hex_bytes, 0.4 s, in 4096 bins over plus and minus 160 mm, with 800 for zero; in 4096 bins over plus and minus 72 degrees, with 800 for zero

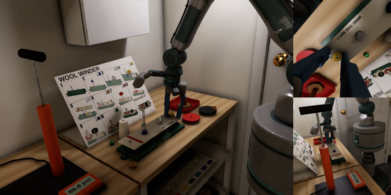R 68 456 947, -12 99 3, -98 -13 18, 34. Base. Camera 517, -2 37 93, 100 6 0

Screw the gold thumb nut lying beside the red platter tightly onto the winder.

8847C57FD7FD8A72D89EB800800800
